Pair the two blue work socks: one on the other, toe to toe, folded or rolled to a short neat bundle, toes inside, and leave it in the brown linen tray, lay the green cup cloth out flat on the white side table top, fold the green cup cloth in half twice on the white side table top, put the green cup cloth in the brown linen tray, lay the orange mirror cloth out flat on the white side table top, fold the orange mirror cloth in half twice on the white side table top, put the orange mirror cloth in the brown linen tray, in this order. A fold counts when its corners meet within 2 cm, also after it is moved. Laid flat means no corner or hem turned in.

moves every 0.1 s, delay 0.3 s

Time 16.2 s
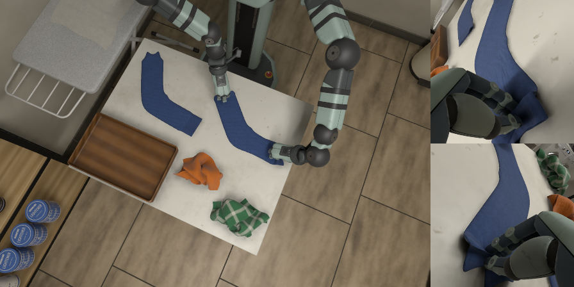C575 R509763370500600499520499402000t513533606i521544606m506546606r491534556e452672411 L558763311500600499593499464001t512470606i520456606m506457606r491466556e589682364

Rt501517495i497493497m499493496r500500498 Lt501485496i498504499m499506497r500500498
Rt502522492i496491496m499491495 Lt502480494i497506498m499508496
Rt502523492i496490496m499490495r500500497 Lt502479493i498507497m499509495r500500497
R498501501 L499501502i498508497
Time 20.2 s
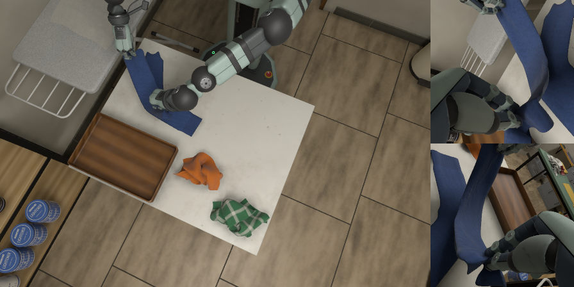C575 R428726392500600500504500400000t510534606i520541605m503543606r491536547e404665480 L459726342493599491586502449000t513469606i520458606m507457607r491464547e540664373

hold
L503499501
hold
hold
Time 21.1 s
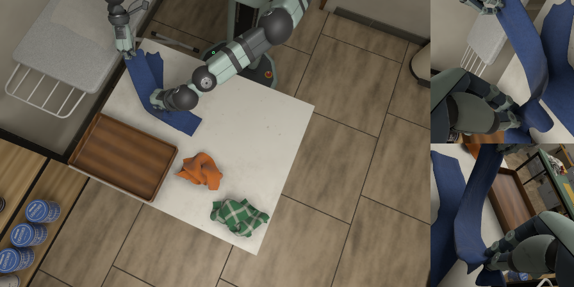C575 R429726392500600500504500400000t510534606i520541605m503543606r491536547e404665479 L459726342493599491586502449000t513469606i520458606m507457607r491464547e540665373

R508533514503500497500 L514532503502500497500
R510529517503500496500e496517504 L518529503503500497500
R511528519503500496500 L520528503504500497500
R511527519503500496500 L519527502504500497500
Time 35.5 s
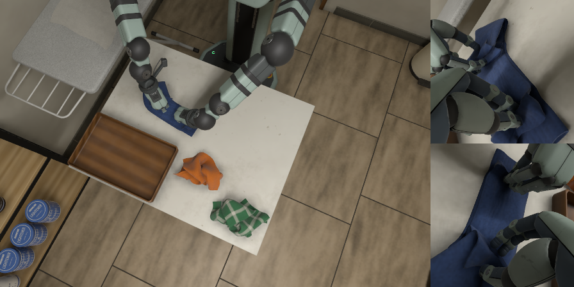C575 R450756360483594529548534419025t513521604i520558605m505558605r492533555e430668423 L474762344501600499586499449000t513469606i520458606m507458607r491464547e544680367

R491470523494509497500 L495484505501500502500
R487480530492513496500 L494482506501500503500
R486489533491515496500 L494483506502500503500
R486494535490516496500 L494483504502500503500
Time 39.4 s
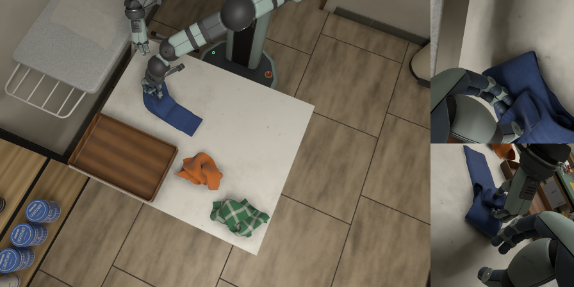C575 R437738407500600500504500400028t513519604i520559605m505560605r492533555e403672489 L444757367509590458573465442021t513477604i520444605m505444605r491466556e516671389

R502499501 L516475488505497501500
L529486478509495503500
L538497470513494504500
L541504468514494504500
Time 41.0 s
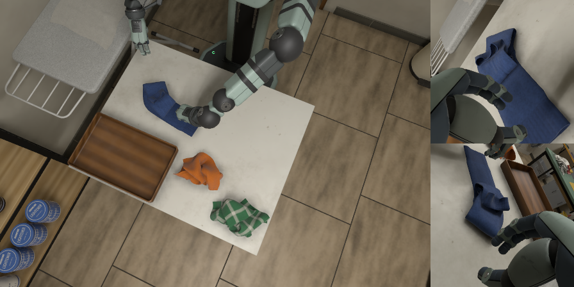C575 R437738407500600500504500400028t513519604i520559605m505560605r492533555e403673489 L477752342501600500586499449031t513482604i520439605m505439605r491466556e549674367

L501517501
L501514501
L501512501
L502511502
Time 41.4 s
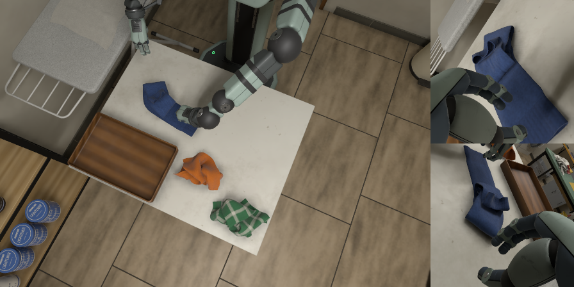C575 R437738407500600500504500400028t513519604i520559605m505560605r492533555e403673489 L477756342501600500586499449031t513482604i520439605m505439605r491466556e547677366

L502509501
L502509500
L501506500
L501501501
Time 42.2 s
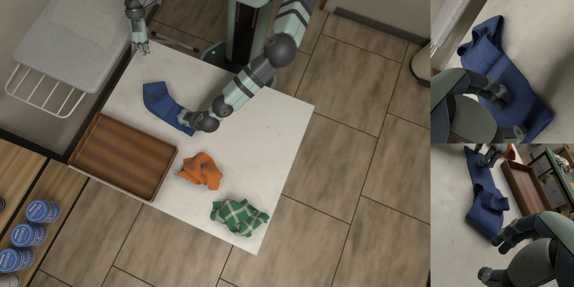C575 R437738407500600500504500400028t513519604i520559605m505560605r492533555e403673489 L477763342500600499586499449030t513482604i520440605m505439605r491466556e546682366

hold
L500501502t500496500i500504500m500504500
L500501502t500496500i500504500m500504500
L500501502t500496500i500504500m500504500
Lt500496500i500504500m500504500
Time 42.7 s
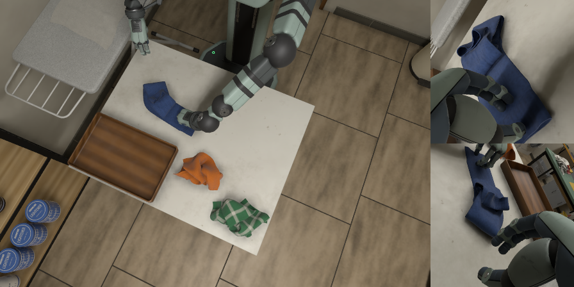C575 R437738407500600500504500400028t513519604i520559605m505560605r492533555e403673489 L476763342500600499586499449023t513478604i520443605m505443605r491466556e546682367

L500501502t500496500i500504500m500504500
Lt500496500i500505500m500504500
L500501502t500496500i500505500m500504500
Lt500495500i500505500m500504500
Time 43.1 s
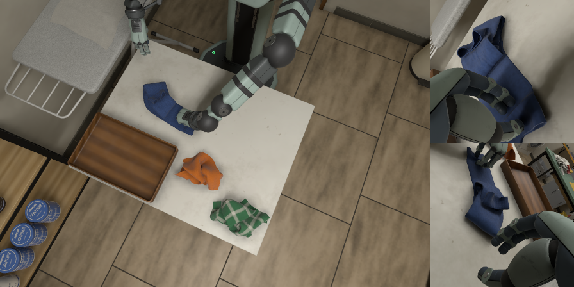C575 R437738407500600500504500400028t513519604i520559605m505560605r492533555e403673489 L476763342500600499586499449014t513474604i520448605m505447605r491466556e546682367

L500501502t500495500i500505500m500504500
Lt500495500i500505500m500504500
Lt500495500i500506500m500504500
Lt500494499i500506499m500505500
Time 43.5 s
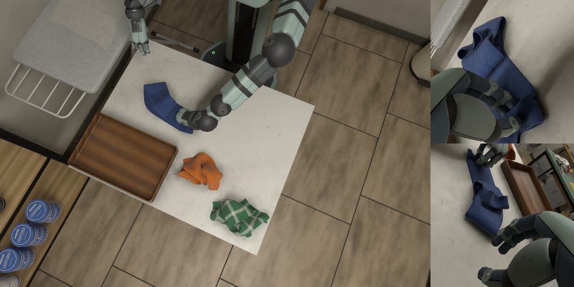C575 R437738407500600500504500400028t513519604i520559605m505560605r492533555e403673489 L475763343501600499586499449005t513470605i520453606m505452605r491466556e545682367

Lt500492499i499506498m500505500
Lt500497499m500506500
Li499502499m500506499
Lt500490497i498504499m500504498
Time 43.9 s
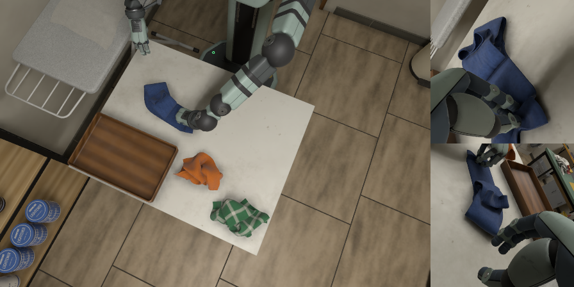C575 R437738407500600500504500400028t513519604i520559605m505560605r492533555e403673489 L475763343500600499586499449000t513469606i521457606m505455606r491466556e545682367

Lt501483495i498506498m499505496r500500498
Lt502479493i497509497m499507496
L502501501m499507496r500500497
L498495503501500501500t502480493
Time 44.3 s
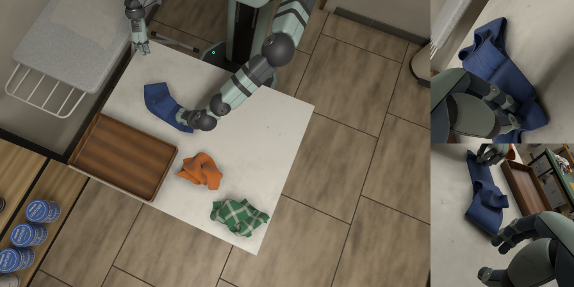C575 R437738407500600500504500400028t513519604i520559605m505560605r492533555e403673489 L475763343500600499586499448000t512470606i521457606m505457606r491466555e545682367

L494484506502500502500r500500498
L488471508502500504500r500500498e502491500
Re499504499 L484462511502500505500m500508496r500500498
L480463516500501504500r500500498
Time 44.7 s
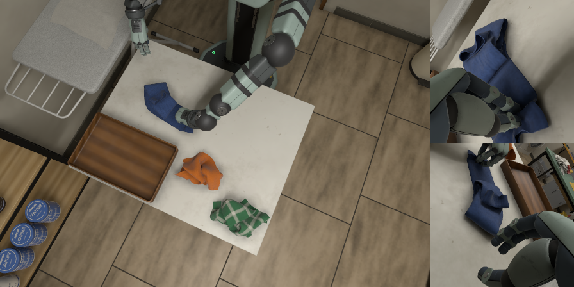C575 R437738407500600500504500400028t513519604i520559605m505560605r492533555e403673489 L474761344499600501586501449000t512469606i521458605m505457606r491466552e545680367

L474468520495502501500r500499498
L468478524490503497500r500499498
L467488526486504494500r500499498
L469498527484506493500
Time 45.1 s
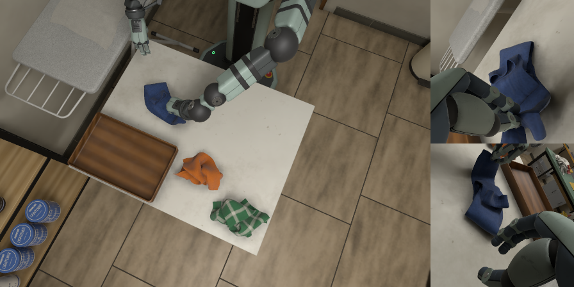C575 R437738407500600500504500400028t513519604i520559605m505560605r492533555e402674489 L465746350495600499585504447000t512469606i521458605m505457606r491466550e544673368

L473505526483506493500r500499499
L478511524483506493500r500499499
L481515523484506493500r500499499
L485517519487506495500
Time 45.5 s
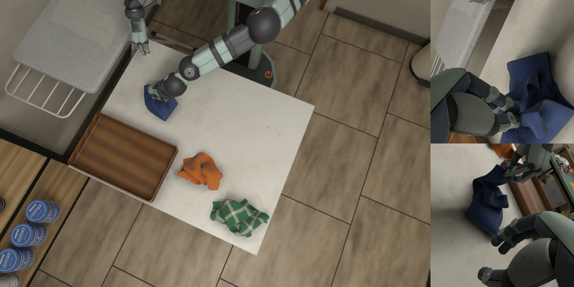C575 R437738407500600500504500400028t513519604i520559605m505560605r492533555e402674489 L451745360503597478580484442000t512469606i521458605m505457606r491465548e529666379

L489518514491504497500
L494517509495502498500
L497516506
L499511503
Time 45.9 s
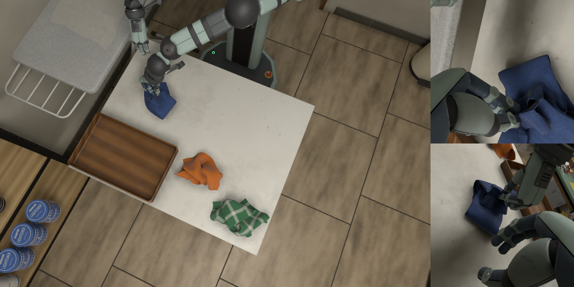C575 R437738407500600500504500400028t513519604i520559605m505560605r492533555e402674489 L444751367508591459574467441000t512469606i521458605m505457606r491464547e518668389

L500505502
hold
hold
L502499501
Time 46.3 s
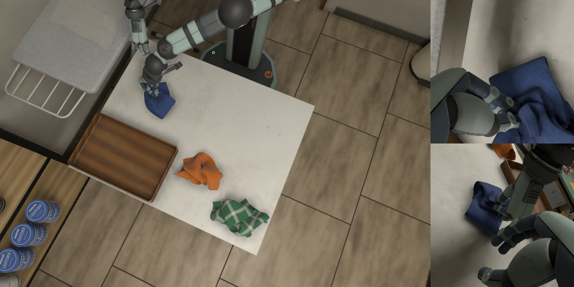C575 R437738407500600500504500400028t513519604i520559605m505560605r492533555e402674489 L443756368509590458573465441000t512469606i521458605m505457606r491464547e515671391

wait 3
L503498500
L504498499t502484494i498505498m500505496r500500501
L505498498t501498498i500494501m500494499r500501504
L504498498t500510499i500485501m500485500r500502506
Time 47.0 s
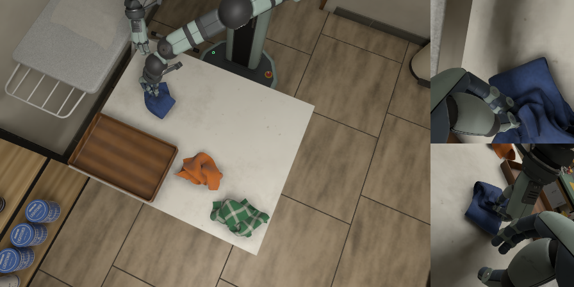C575 R437738407500600500504500400028t513519604i520559605m505560605r492533555e402674489 L443756368509590458573465441000t512469606i521458605m505457606r491464547e515671391

L504498498t500514499i500485500m499484500r500500506
L504498499i500485499m500488500r500501505
L504498499t500507500m500495500
L503498499i500495500
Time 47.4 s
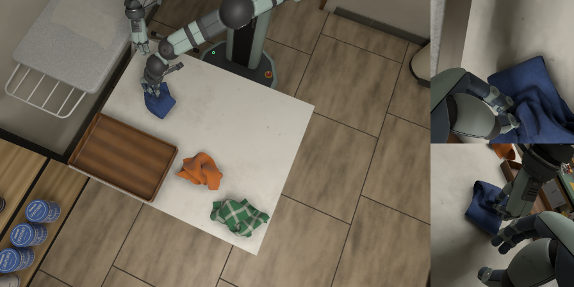C575 R437738407500600500504500400028t513519604i520559605m505560605r492533555e402674489 L444756367509590458573465441011t513472605i520451607m506447605r491465551e516670390

L503498499
L504498499
hold
L503498500
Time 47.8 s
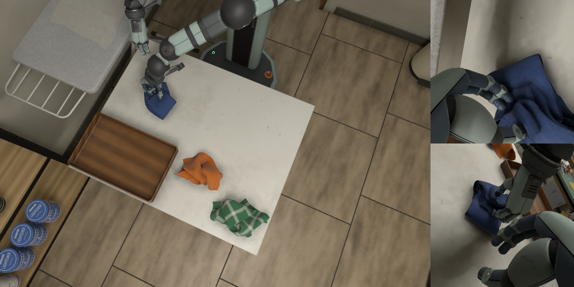C575 R437738407500600500504500400028t513519604i520559605m505560605r492533555e402674489 L445755367509590458573465441031t512482605i520439606m505439605r491466555e517670389

hold
hold
hold
hold
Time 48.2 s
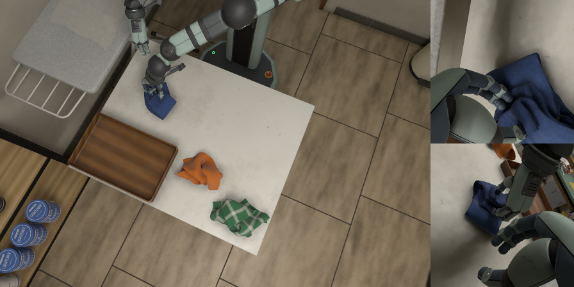C575 R437738407500600500504500400028t513519604i520559605m505560605r492533555e402674489 L445755366509590458573465441031t512482605i520439606m505439605r491466555e517669389

L502499499505502505500t500501500m500499500
L503499497510504511500
L503499497512504513500e524514473
L501499499513503513500
L497498504513502513500
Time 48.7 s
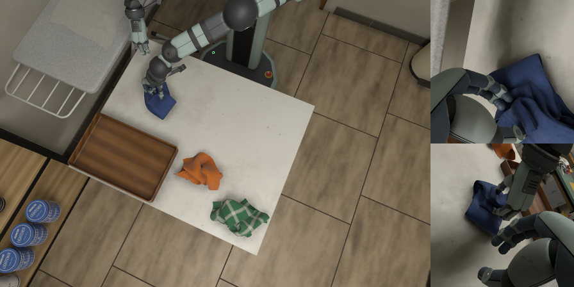C575 R437738407500600500504500400028t513519604i520559605m505560605r492533555e402674489 L445755366501593464574475437032t512483605i520439606m505439605r491466555e521670384

L492498509513502513500
L489498514513501512500
L488498515512500510500
L488498515510500508500
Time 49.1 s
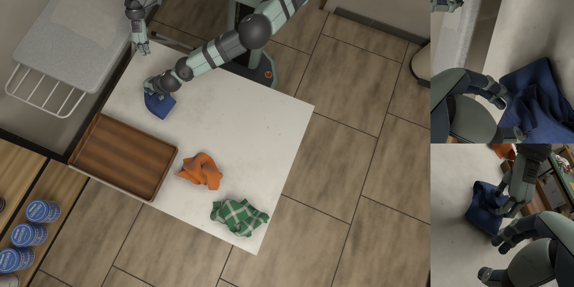C575 R437738407500600500504500400028t513519604i520559605m505560605r492533555e402674489 L443755368483597482573501432032t512483605i520439606m506438606r491466555e529677376

L487498515509500507500
L488495514508500506500
L491489512507500506500
R501499500500499500500 L498479507505499504500
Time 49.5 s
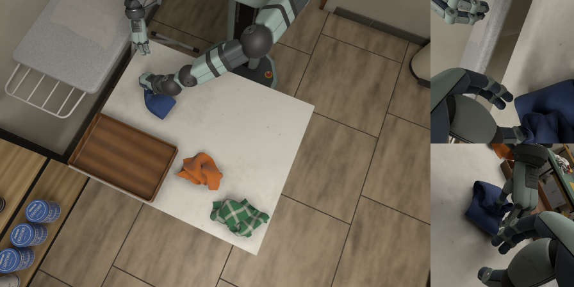C575 R437738407500600500504500400028t513519604i520559605m505560605r492533555e402674489 L437754374471596497572520434032t512483605i520439606m506438606r491466555e530684375

R502500497500497500500 L508472500503497502500
R502500492500492500500 L524474491502492500500
R502500488500487500500 L539483485502487498500
R502500485500484500500 L547489481502483496500
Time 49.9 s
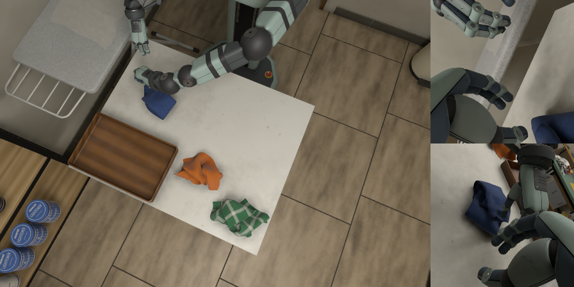C575 R437738406500600500506500400028t513519604i520559605m505560605r492533555e402674489 L435747377465594504572529437032t512483605i520439606m506438606r491466555e533682373

R502501485500483500500 L550490479502482496500e548481486
R502501485499483500500 L550490480502482496500e548484490
R502501485499482500500 L550490480502483496500e547485494
R502501485500482500500 L550491480502483495500e547488497
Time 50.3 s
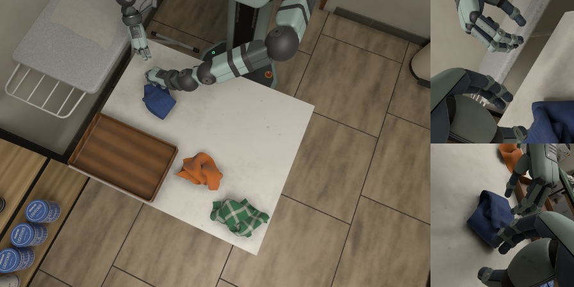C575 R437739401500600500527500404028t513519604i520559605m505560605r492533555e402672484 L453741369469595499585527455032t512483605i520439606m506438606r491466555e551673366

R501501485500483500500 L550490479503482496500e546490500
R502501484500483500500 L549490480503482497500
R502501484500483500500 L549490479503482497500
R502500485500483500500 L550491479504482496500
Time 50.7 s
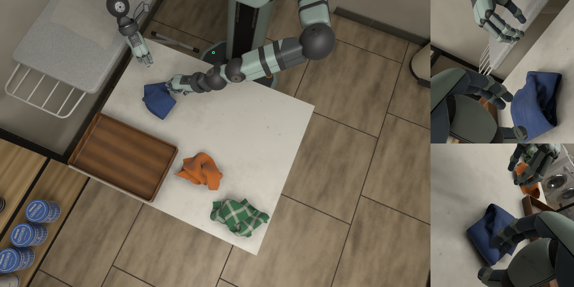C575 R437740394500600500550500414028t513519604i520559605m505560605r492533555e403670477 L474737360475597495595523480032t512483605i520439606m506438606r491466555e572667364

R501501486500483500500 L549491480504483497500
R501501485499484500500 L547491480504483498500
R502501487500485500500 L543492482504484498500e536500513
R501500489500488500500 L535493485503487498500e527502511
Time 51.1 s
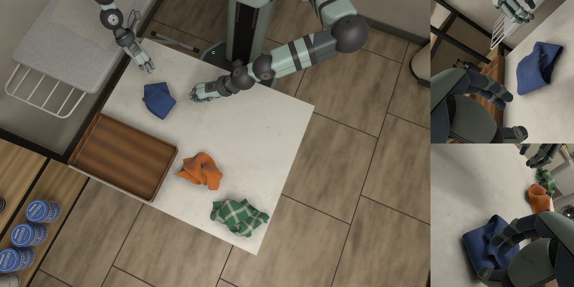C575 R438740387500600500571500429028t513519604i520559605m505560605r492533555e404668466 L494734351480598494598520506032t512483605i520439606m506438606r491466555e591663368

R501500493500492500500 L524495490502492498500e517502507
R500500497500496500500 L512497495501496499500e507500503
hold
hold
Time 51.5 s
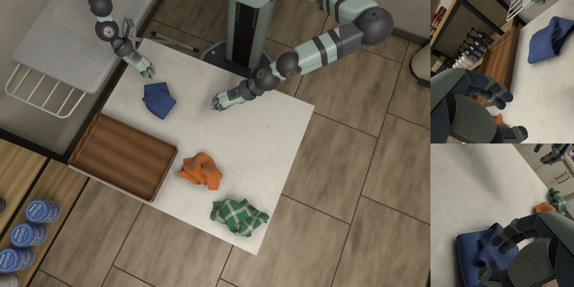C575 R438741382500600500582500443028t513519604i520559605m505560605r492533555e407666458 L509731345483599496595517525032t512483605i520439606m506438606r491466555e603663373

hold
hold
L501499501
Rt500498501i500503501
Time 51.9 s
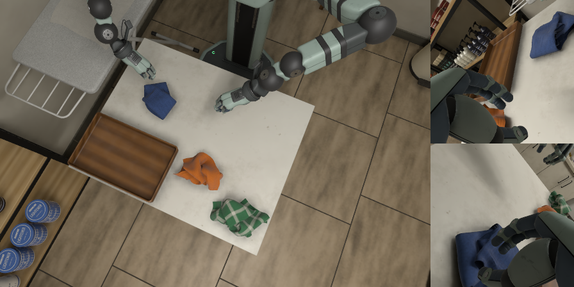C575 R438741382500600500583500444028t513519604i520559605m505560605r492533555e407666458 L510731344484599496595517526032t512483605i520439606m506438606r491466555e604663373

Rt499487502i500516500m500509501r500500505
Rt498469498i499532496m500525499r499508524
Rt500460490i498539489m499539492r497541541
Rt499464484i497532486m498536488r499564531
Rt501477486i498520488m498527487r499564509
Ri499510493
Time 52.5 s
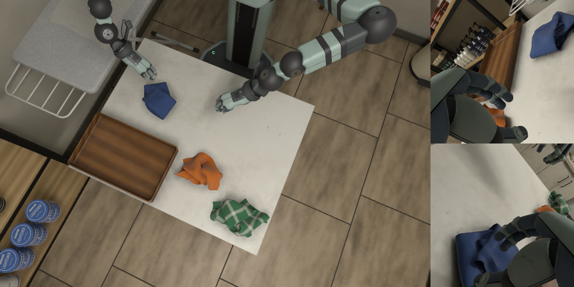C575 R438741382500600500583500444068t511499605i520583604m505576605r490536571e407666458 L510731344484599496595517526032t512483605i520439606m506438606r491466555e604663373

hold
Rt501499498r500509495
R502501499499496500500t500500499r500506496
R503503495499489500500
